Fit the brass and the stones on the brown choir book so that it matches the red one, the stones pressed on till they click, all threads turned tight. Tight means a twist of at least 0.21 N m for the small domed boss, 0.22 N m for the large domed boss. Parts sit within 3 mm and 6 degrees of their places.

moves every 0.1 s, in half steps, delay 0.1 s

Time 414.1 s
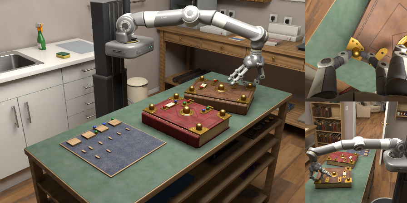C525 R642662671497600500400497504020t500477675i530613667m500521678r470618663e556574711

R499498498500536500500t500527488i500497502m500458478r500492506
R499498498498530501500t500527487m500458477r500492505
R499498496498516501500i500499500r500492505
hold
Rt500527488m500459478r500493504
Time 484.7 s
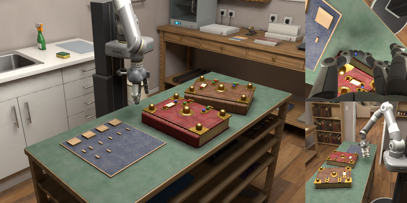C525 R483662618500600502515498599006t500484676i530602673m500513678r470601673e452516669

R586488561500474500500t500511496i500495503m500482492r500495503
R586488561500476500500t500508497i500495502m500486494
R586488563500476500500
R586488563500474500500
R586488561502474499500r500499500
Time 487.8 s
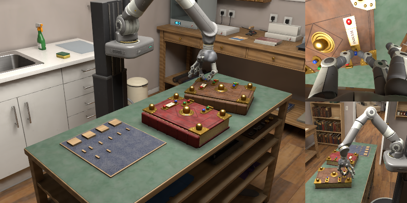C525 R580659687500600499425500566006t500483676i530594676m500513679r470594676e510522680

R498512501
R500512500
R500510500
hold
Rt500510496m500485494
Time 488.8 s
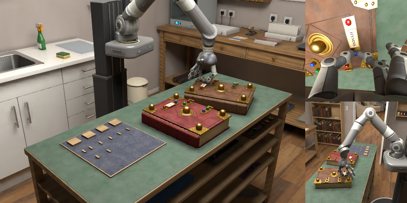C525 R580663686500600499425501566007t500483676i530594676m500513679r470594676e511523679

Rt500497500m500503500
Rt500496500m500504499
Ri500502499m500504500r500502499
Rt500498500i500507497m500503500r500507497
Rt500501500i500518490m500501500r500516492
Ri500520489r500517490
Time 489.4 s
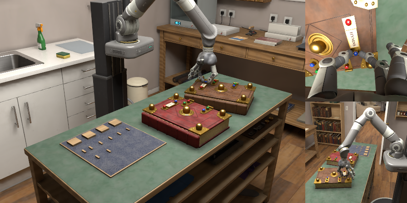C525 R580663686500600499425500566016t500478677i530596675m500518679r470597675e511523679

R500498500t500501499i500519487r500516490
R500494500i500513490r500515489
R500490500i500509493r500511491
R498488501r500507494
R498488501
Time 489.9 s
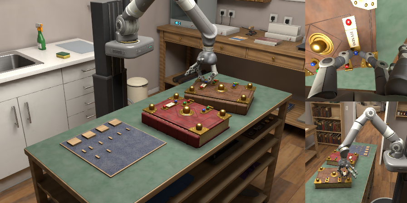C525 R580662686500600499425500566015t500479676i530622659m500518679r470621660e510523680

R500490500i500500499
hold
Ri500501499
R500500500i500503497
Ri500503497
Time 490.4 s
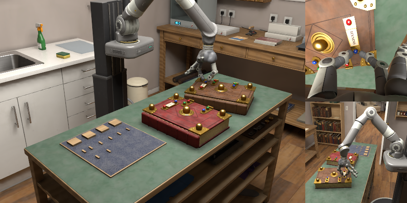C525 R580660687500600499425500566015t500479676i530621661m500518679r470624657e510522680

Rt500504500i500504497m500494499
hold
Rt500504500m500494499
Rt500504500m500495500
Rt500504500m500496500
Rt500504500m500496500
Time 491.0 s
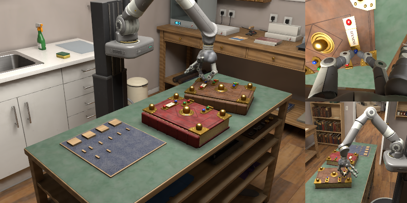C525 R580660687500600499425500566005t500484676i530624657m500512678r470624657e510522680

Rt500504500m500496500
Rt500504500
R500502500t500504500
Rt500508497i500498502m500487494r500498502
R500504500t500504498i500493506m500492497r500493506
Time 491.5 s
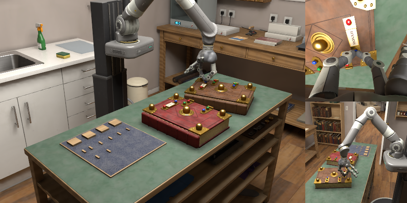C525 R580660687500600499425500566000t500488676i530625657m500508679r470624657e510522680

R500504500t500503499i500493506m500494498r500493506
R500508500i500492506r500492506
R500514500t500515493i500494504m500477488r500494505
R500520500501500502500t500527485i500493505m500460474r500493505
R502524499t500534479i500492505m500451463r500492505
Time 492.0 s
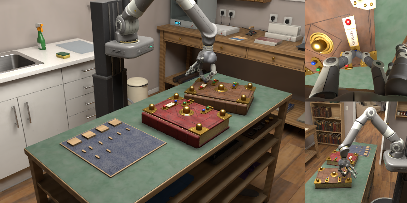C525 R580661687500600499425500566000t500489676i530614665m500507677r470615665e510522680

R501528497i500492505r500493504
R501532497t500532480i500492505r500492505
R503534497i500492505r500492505
Ri500492505r500492505
Ri500493504
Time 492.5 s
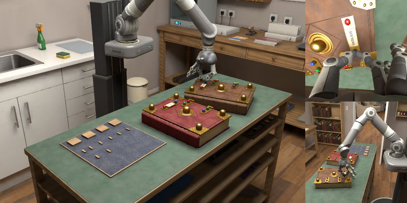C525 R580661687500600500425500566000t500491674i530603673m500507677r470602673e511523679

hold
hold
R501522497t500525485i500502499m500458471r500502499
R501510497t500498498i500513493m500490493r500512493
R501498497t500466502i500521487m500533502r500520487
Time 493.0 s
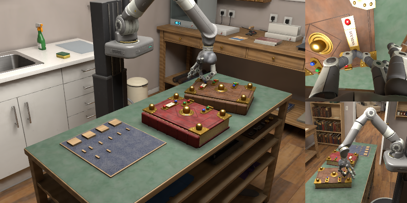C525 R580661687499600500425500566000t500490674i530599675m500507677r470600675e511523680

R501482497t500458503i500519487m500549502
R499454498t500458502r500512491
R492434496499504498500i500505495r500509492
R468428482500514500500i500505496m500509499
R442430468500524500500
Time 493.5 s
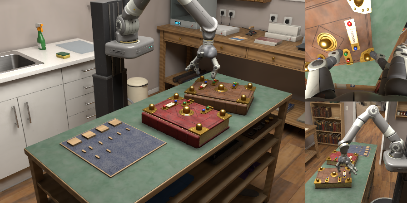C525 R579651686500600500426500568084t500446677i530617664m500554679r470622660e506518682

R425438457502532499500
R420446454503534501500i500505495
R419450453501534502500
R419454453501534502500i500503497
R417454451501536502500i500505496
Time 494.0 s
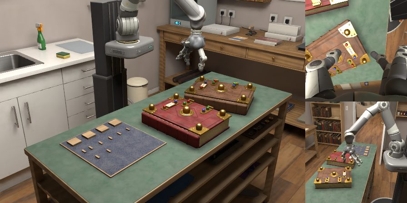C525 R558634674500600500450500587089t500443676i530620661m500555678r470625657e485504691

R417456451501536502500
R417458451501536502500
R417460451501536502500i500501499
R422466454501532502500
R430476459501528502500
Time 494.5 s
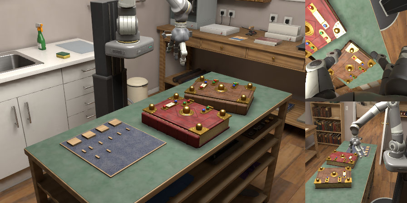C525 R535623661500600500482500598089t500443676i530625657m500555678r470625657e472496707

R449494470498522501500
R468508482498514501500
R487508492501508502500
R497504497
hold
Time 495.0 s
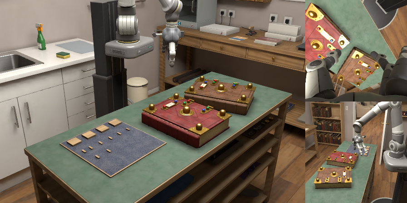C525 R525622655500600501497499600089t500443676i530625657m500555678r470625657e469494712

hold
R500500500
hold
hold
hold
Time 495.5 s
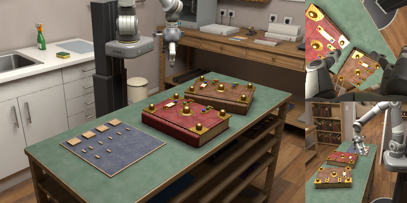C525 R525622655500600500497500600089t500443676i530625657m500555678r470625657e469495711

hold
hold
hold
hold
hold
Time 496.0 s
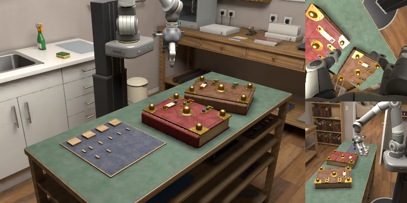C525 R525622655500600500497500600089t500443676i530625657m500555678r470625657e469495711

done
